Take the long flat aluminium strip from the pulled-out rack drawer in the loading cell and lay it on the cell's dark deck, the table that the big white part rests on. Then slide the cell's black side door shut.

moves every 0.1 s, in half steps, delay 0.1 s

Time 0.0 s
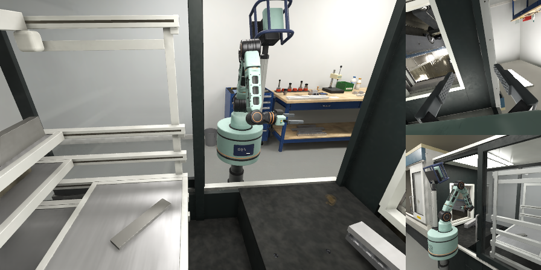C525 R630595499599507511489496599080e568512544

hold
R501502502
R501508502e500510500
R500520500e500520500
R500532500e501534502
R500542500e501544502
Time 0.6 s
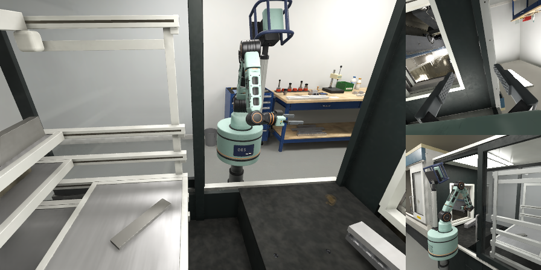C525 R630596500599507511489496599080e568513544

R501552502e499552498
R501562502e498556492
R498562501e498556492
R498556501e500554496
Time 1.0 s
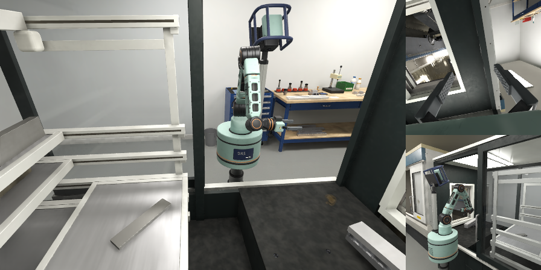C525 R630604500599507511489496599080e567522543

R500552500e500552500
R501550502e500552500
R500552500e499552498
R500550500e500550500
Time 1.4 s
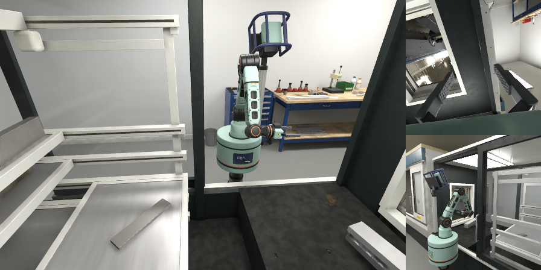C525 R630615500599507511489496599080e567531543

R500548500e501550502
R500548500e501550502
R500548500e501550502
R499550503e500550500
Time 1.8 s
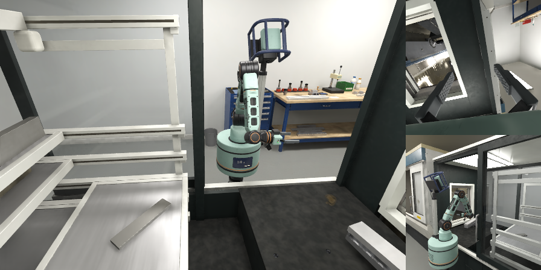C525 R630624499599507511489496599080e567540543

R501550502e500550500
R501550502e500550500
R500550500e500552500
R500550500e500552500
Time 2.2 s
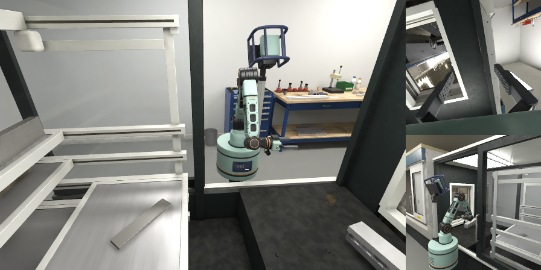C525 R630633500599507511489496599080e567549543

R500550500e501550502
R498550501e500550500
R499548503e500550500
R501548506e500548500
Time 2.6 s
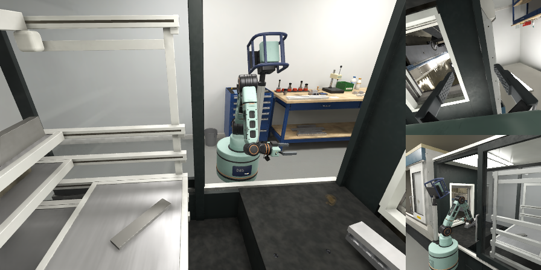C525 R630641499599507511490496599080e567558542

R499546503e499548503
R499546498e499548503
R497542497e501546506
R499532498e501542511
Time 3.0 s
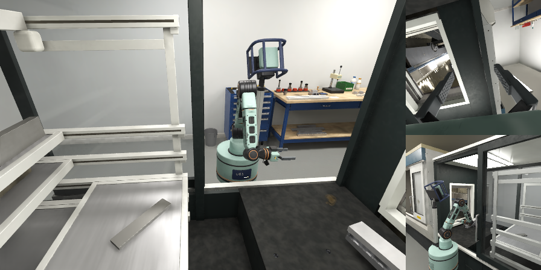C525 R630649500599507511489496599080e568566543

R498520501e500528509
R501510502
R503504501
hold
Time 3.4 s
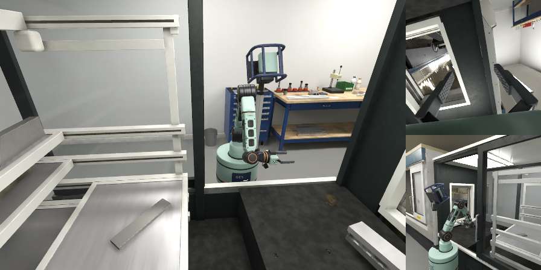C525 R629655499599507511490496599080e567572545

hold
hold
hold
R497500497498500501500
R488504483495502503500
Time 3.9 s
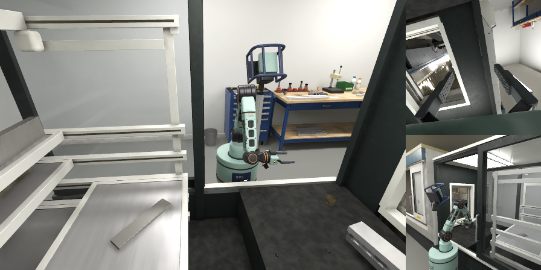C525 R630655500599507511489496599080e567572544

R471510461486506504500
R449516433477512506500e493512481
R424522405466516511500e492516473
R396530383458518519500e491522467
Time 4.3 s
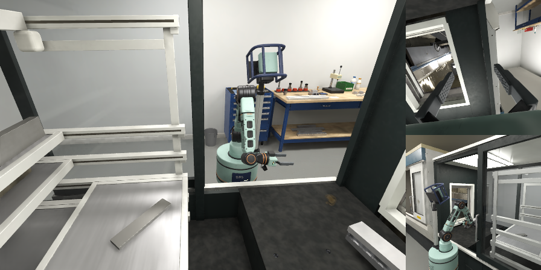C525 R626656494599510507492503600080e566573542

R367536368450520525500e484526461
R338540359443520535500e482530456
R312540359439518544500e481534454
R288538364437516551500e480538452
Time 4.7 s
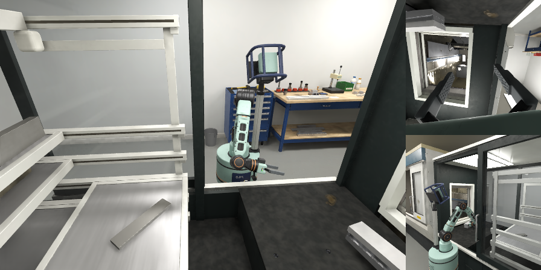C525 R604662472597523492501531595080e564577536

R270534377437510560500e479542450
R259524393440506567500e478542453
R256512409444500574500e479542455
R263502428451494575500e481542458
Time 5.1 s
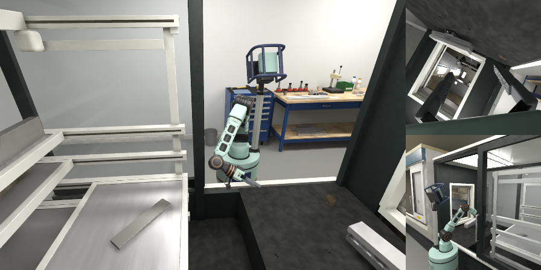C525 R571668451587543475494560580080e560584527

R276490442458488576500e483542459
R297480456466484575500e486540465
R323472469473482572500e490534469
R351468478479482565500e493530475
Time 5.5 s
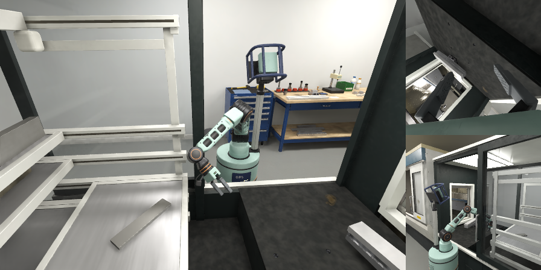C525 R526667438560570461456569557080e557592520

R378468483486482555500e495526480
R406472488490486546500e497520484
R437478492493488534500e499514487
R465486496
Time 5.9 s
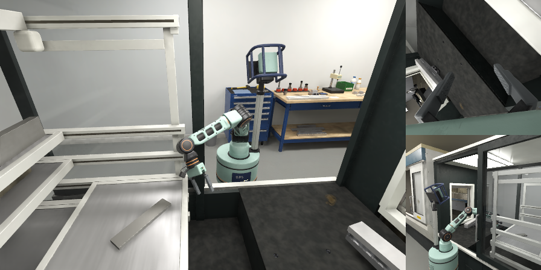C525 R503662434537583458428554544080e555597516

R484494499498496510500
hold
hold
hold
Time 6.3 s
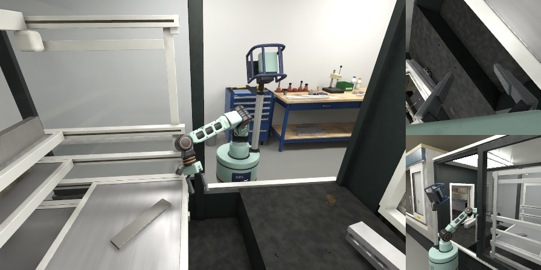C525 R498661434531585458422548541080e555598515

hold
R488502497499504503500
R464506488498508510500e497518488
R427512476494516520500e494534477
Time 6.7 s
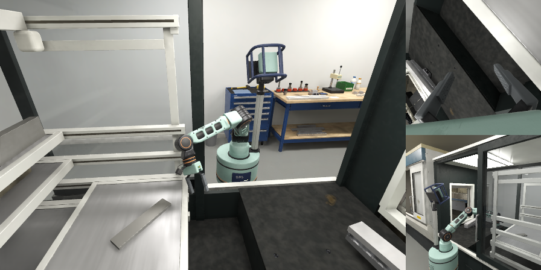C525 R498661434530585457422548541080e555598515

R393516463491520533500e491550467
R367514455489524543500e490562458
R352508451488526550500e488572455
R350502450486526555500e490578454
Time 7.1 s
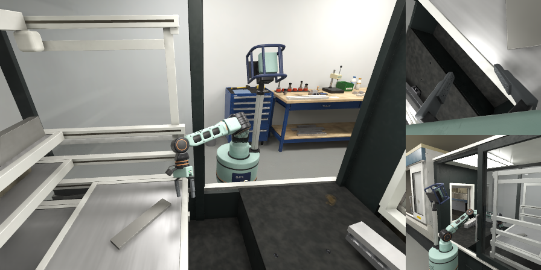C525 R479663427507587451420534549080e553606510

R362494449486522557500e492582458
R380486449486518557500e498580461
R405484451488512552500e496572467
R432484458491508542500e500558476
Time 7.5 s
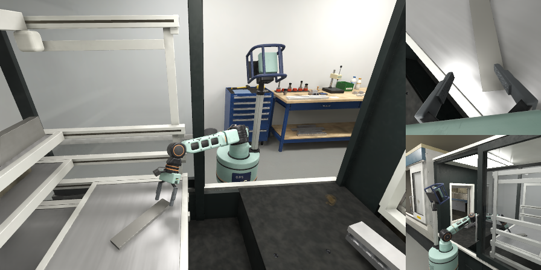C525 R456663418473580446419512557080e551619502

R457488469494504529500e499542483
R478492481
R490494492497502508500
hold
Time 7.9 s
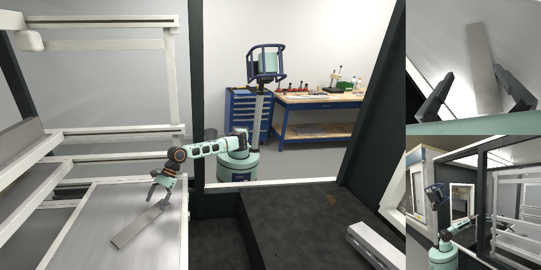C525 R448661413460573444419500559080e550628499

hold
hold
hold
R491506495
R482514489
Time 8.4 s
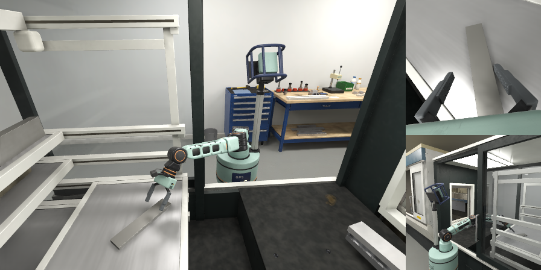C525 R448661413459572444420500559080e551628499

R467526480
R456532476
R454542471
R454546471
